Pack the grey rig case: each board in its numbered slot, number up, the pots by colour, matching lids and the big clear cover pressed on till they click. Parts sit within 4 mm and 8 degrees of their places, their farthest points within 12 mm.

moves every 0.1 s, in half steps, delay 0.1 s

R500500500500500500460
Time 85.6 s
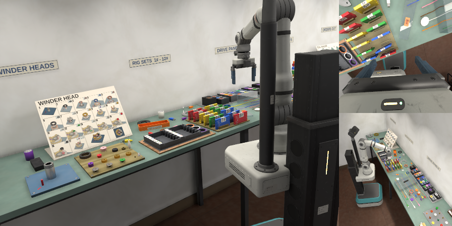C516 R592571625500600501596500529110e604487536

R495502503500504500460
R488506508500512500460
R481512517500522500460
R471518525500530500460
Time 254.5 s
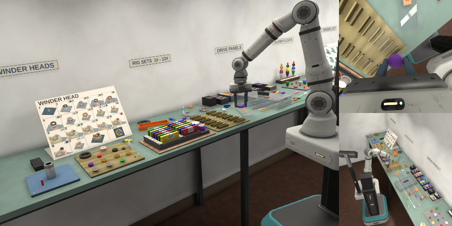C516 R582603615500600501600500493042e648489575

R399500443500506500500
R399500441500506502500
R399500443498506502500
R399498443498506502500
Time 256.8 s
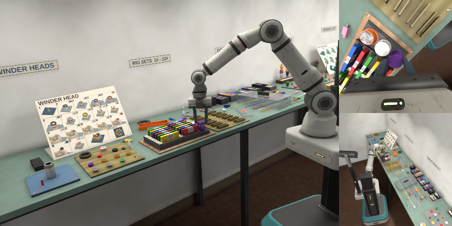C516 R526610582499600501598501480042e608505571

R500528500
R500526500
R500526500
R500528500
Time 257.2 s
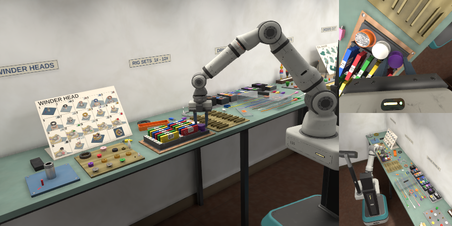C516 R526614582498600501597502477042e606506571

hold
hold
R502520500
R502512500
R502506500
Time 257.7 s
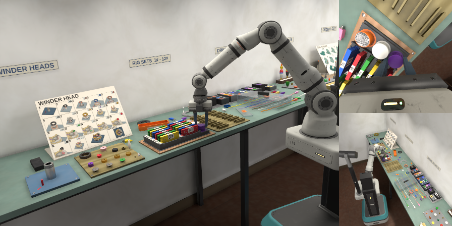C516 R526614582498600501597502477042e606506571

R502502500498500498510
R502500500500500498505
R500498500500500500500
hold
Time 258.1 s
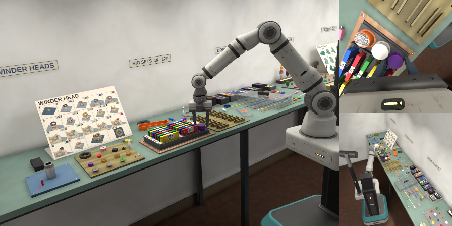C516 R527614582499600501597501477048e606506571

hold
R500500500
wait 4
R500500498
hold
hold
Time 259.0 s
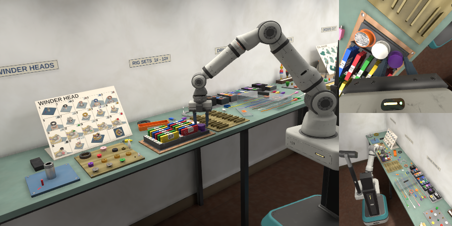C516 R527614581499600500597501477047e606506571

hold
R500480500
R503458505500498500500
R515446529500492500500
R530450558500486500500
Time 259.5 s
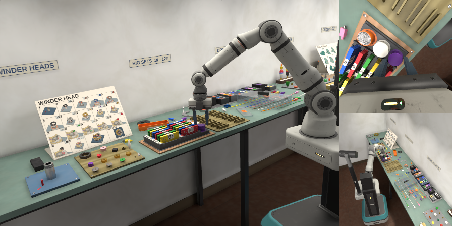C516 R527610581499600500597501477047e608505571

R542468583500482500500
R548488594500480500504
R549500599500478498500
R549500600500478498500
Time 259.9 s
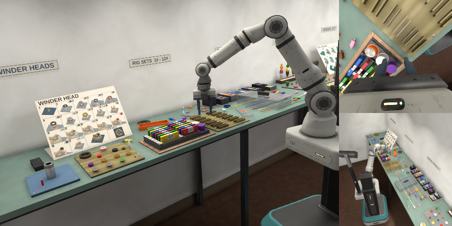C516 R535603597499600500599501490047e616501576

R549498600500478500500
R549500599500478500500
R549500599502478500500
R549500599502478498500
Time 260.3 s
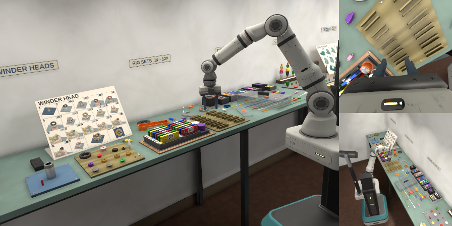C516 R545603619499600500600501506051e620500584

R549500600502478498500
R549500600500478500500
R549500599500478500500
R551500597502478500500
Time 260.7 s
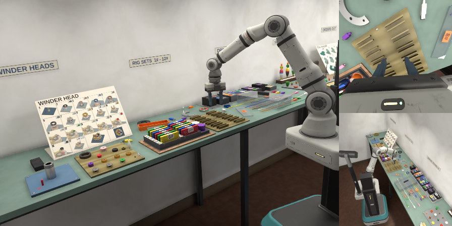C516 R556603641499600500597501523051e624501593

R554500595502478500500
R558500594500478498500
R562500593500478498500
R565500589502478500500
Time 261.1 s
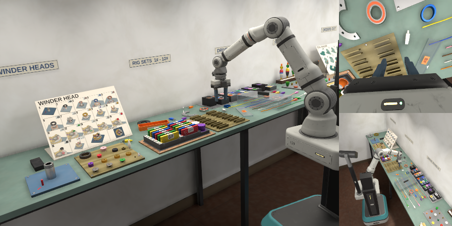C516 R567603662499600500592501538051e627503602

R570500586502476500500
R572498582502476500500
R577500579500478498500
R580500576500478498500
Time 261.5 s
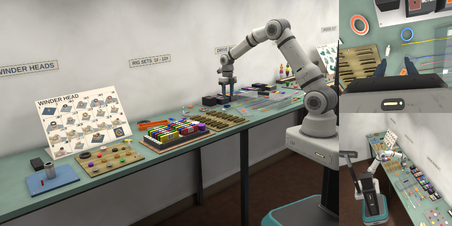C516 R582603680499600501584500554051e632505610

R582500572500478500500
R585500569500478500500
R590500565502478500500
R590500563502478498500
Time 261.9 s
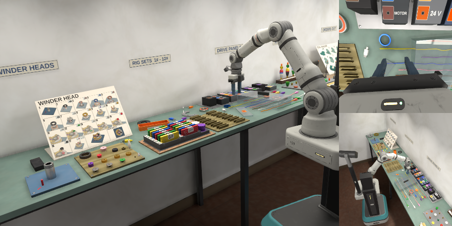C516 R600603696499600500574500567051e638508619

R590500563500478498500
R590502563500478500500
R592500562500478500500
R592498562500478498500
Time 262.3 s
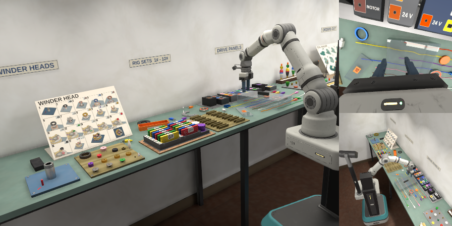C516 R619603710499600501562500578051e646511626

R590500563500478498500
R590502563502478500500
R592500562502478500500
R592500562500478500500
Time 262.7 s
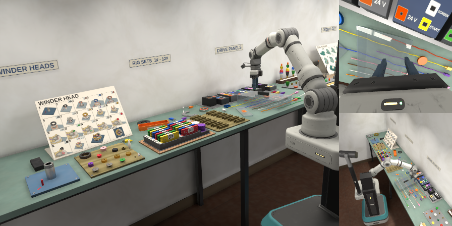C516 R639603724500600501548500588051e654518635

R590506563500478498500
R584516560502478498500
R561542542502484500500
R536564525500492500500
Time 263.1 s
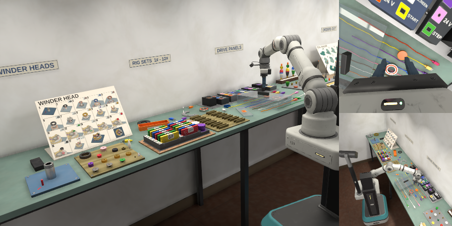C516 R659604737500600501533499594051e662528644

R514560511
R504538503
R500516498
R500506500
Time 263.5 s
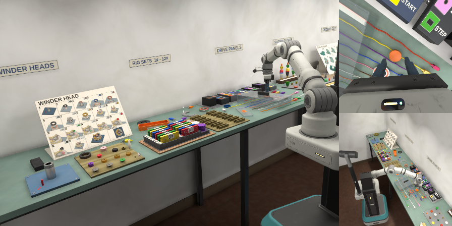C516 R664616740500600501530499595051e665535649

hold
hold
R496518499
R494536501500502500500
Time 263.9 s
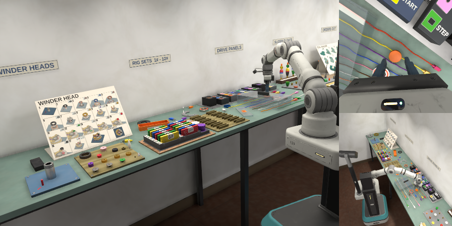C516 R664616740500600501530499595051e665535649

R496540501500504500500
R498530502
R498518500
hold
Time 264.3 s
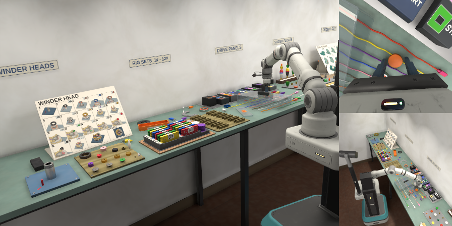C516 R663624740500600501532499595051e664538651

hold
R500498500500500500483
hold
hold
